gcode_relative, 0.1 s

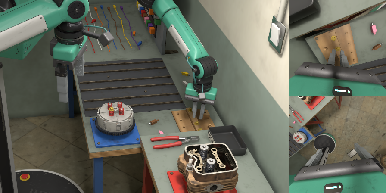R 394 -424 502, 0 0 -100, 0 -100 0, 110. L 689 148 60, 0 -1 -100, -100 10 0, 16. Base. Camera 728 -1354 1138, -14 82 -56, 98 20 5

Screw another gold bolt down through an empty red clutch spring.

T2 G91 G1 X0.4 Y0.6 Z-0.7
